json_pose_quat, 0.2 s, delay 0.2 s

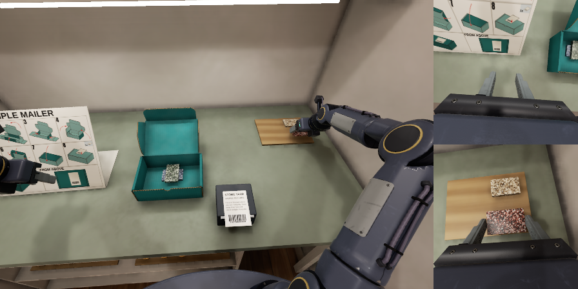R 670 -424 926, 58 -2 -81, -3 -100 0, 79. L 381 445 1059, 41 0 -91, -1 -100 0, 40. Base. Head -4 46. Camera 53 -6 1505, 69 -5 -72, -7 -100 0
{"right": {"position": [0.670, -0.424, 0.926], "rotation": [0.004, 0.952, -0.014, 0.305], "gripper": 0.079}, "left": {"position": [0.381, 0.445, 1.059], "rotation": [0.000, 0.978, -0.003, 0.210], "gripper": 0.040}, "base": [0.000, 0.000, 0.000], "head": [-0.068, 0.803]}

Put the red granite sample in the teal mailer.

{"right": {"position": [0.615, -0.325, 0.951], "rotation": [0.002, 0.954, -0.009, 0.301], "gripper": 0.060}, "left": {"position": [0.381, 0.446, 1.059]}}
